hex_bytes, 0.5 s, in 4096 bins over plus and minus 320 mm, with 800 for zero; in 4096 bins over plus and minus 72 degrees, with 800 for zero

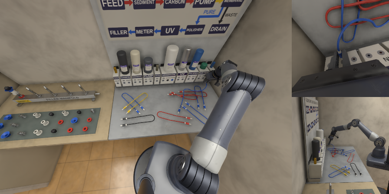R 510 598 590, -3 94 35, -100 0 -8, 13. Base. Head 23 54. Camera 678, 0 81 58, 100 0 0

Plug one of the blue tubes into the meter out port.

7BC7F380C800800800FF2800800800800800
